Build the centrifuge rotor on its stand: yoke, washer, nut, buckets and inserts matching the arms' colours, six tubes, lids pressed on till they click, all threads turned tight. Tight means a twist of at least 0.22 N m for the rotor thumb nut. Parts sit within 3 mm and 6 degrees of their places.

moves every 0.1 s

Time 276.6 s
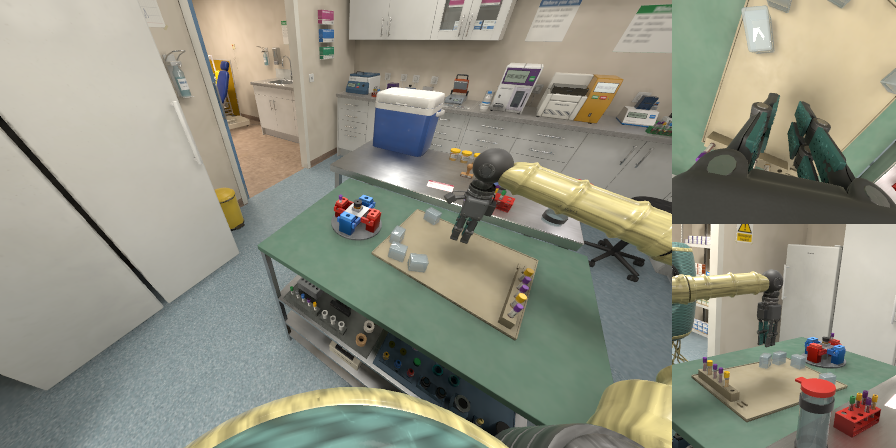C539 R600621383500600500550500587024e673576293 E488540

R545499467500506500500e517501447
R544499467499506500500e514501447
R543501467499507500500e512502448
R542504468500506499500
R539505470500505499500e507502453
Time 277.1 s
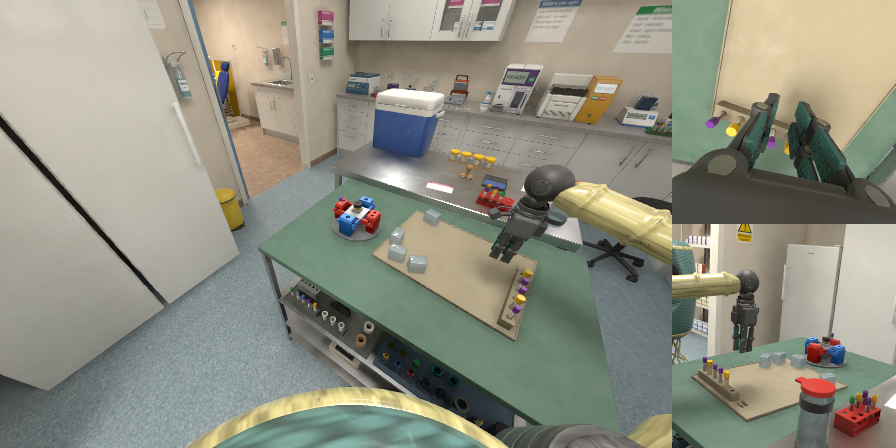C539 R624623366499600500559500581024e680579264 E488540

R535508473500505499500e505500457
R531510476500505500500e502499462
R526510480500504500500
R522510482499503499500
R518510486499502499500
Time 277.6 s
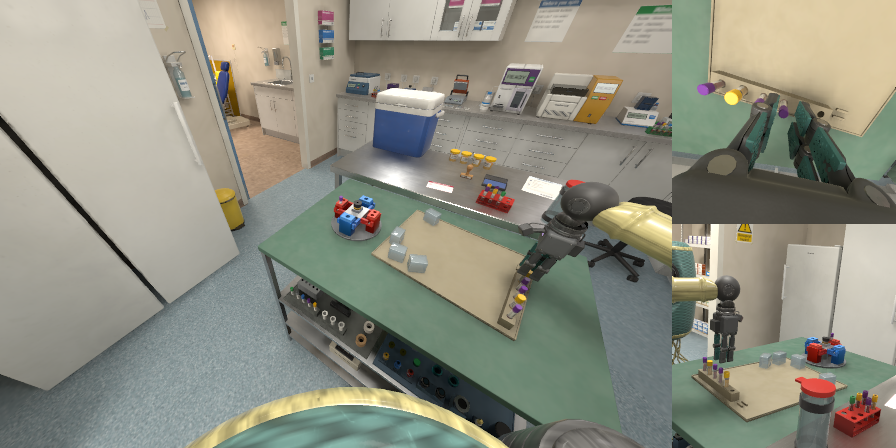C539 R639629354500600500565500576024e682579244 E488540

R513510489500502500500
R509508492
R505505495500501499500
R502502498
hold
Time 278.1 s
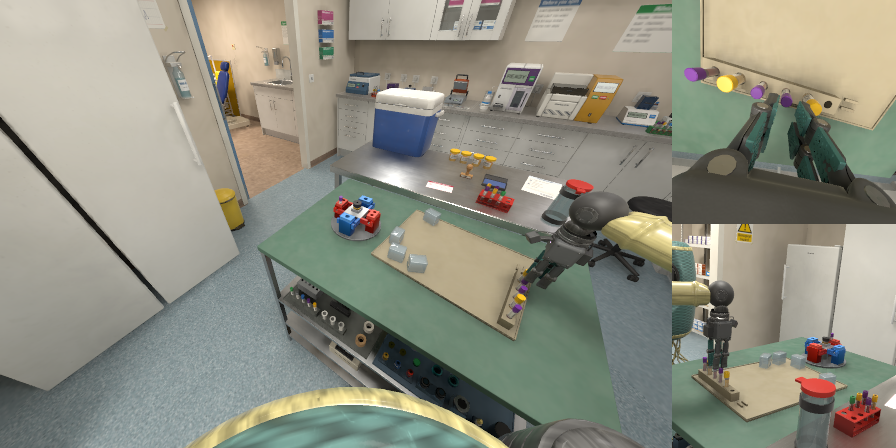C539 R642632351500600500567500575024e681579238 E488540

R498499500500500500500
hold
hold
hold
R498499499
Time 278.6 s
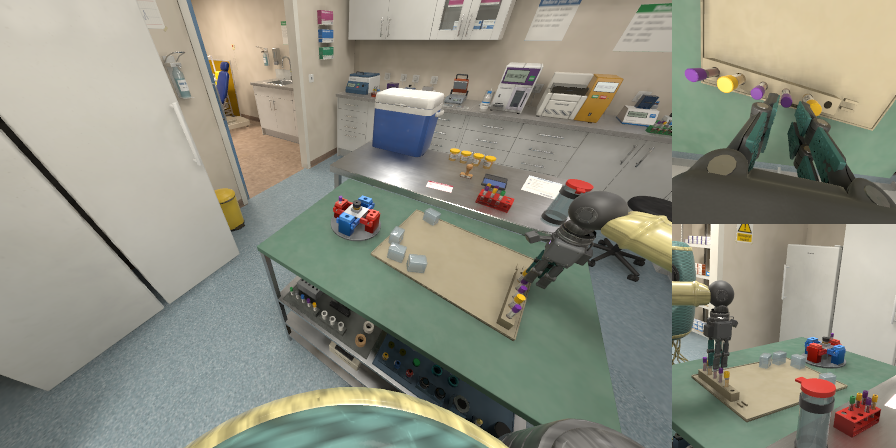C539 R642632352500600500567500575024e680579238 E488540

R497499500
hold
R498499500
hold
hold
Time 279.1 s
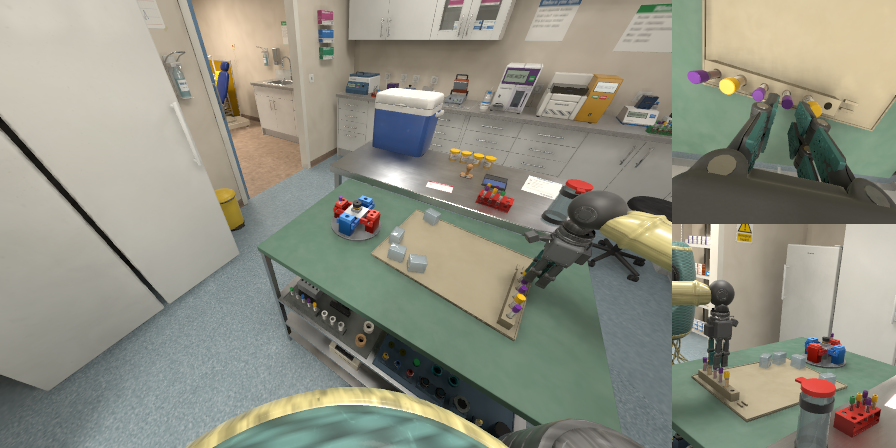C539 R641632352500600500567500575024e681579239 E488540

R500501499500500500503
R500505499
R500510499
R500514500
R500515500
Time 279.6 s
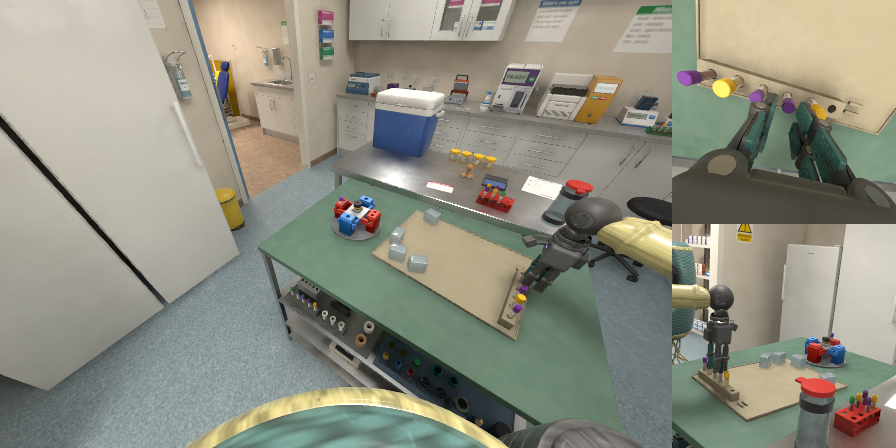C539 R642636352500600500567500575027e682579238 E488540

R500510500
hold
hold
hold
hold
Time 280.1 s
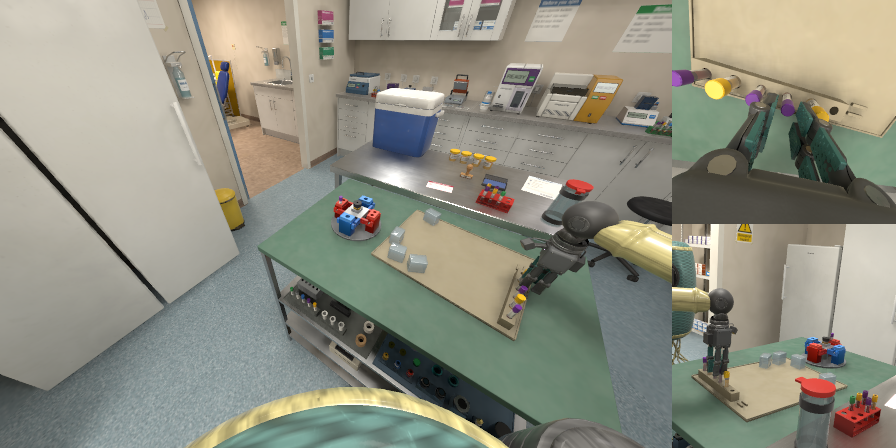C539 R642638352500600500567500575027e681579238 E488540

R498499500500500500483
hold
hold
hold
R499498499
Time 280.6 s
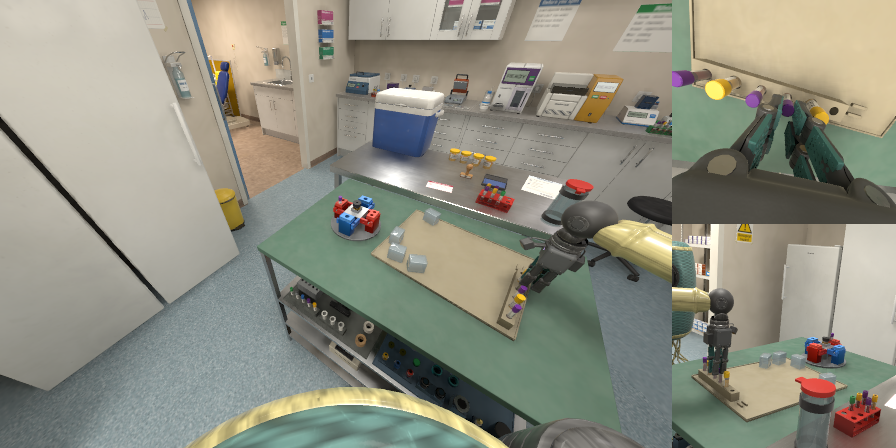C539 R641638351500600500567500575015e680579238 E488540

R499493499500500500494
R499485500500500500504
R498474501
R497464501
R494457503500499500500e501498508
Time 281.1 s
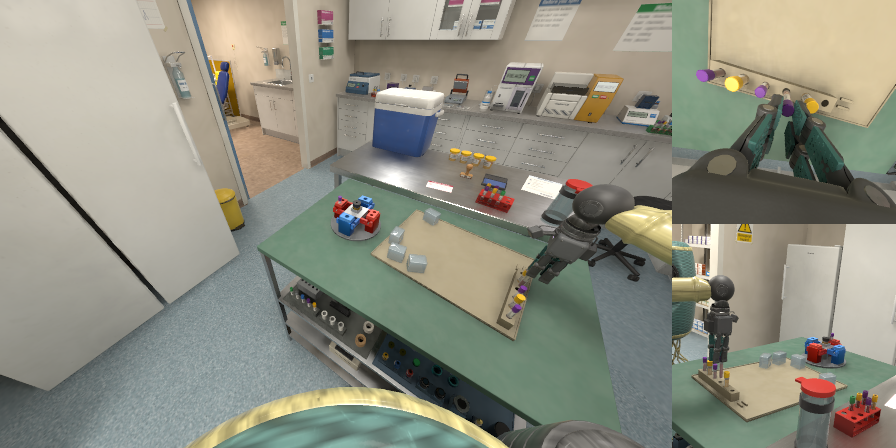C539 R641625352500600500566500575015e680580239 E488540

R491455506500498500500
R486457510499496500500
R482461514499495500500
R477471518500494499500
R473483521500492500500
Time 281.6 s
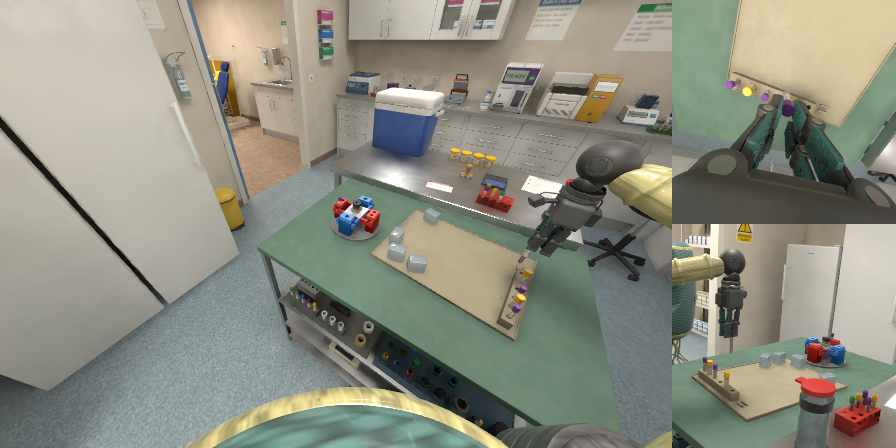C539 R632606358500600500559500580015e680579251 E488540

R469492524500491500500
R466498528500490500500
R462500531500488500500
R459501534500487500500
R457501535500487500500
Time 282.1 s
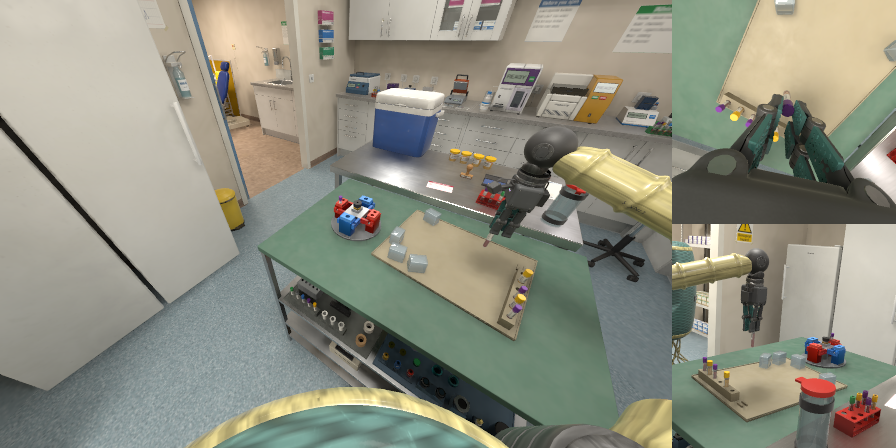C539 R613605375500600499541501591015e678577275 E488540

R456501535501487501500
R456500535501486501500
R456500535501486500500
R456500535500487500500e479498550
R455500535500487500500e475501551
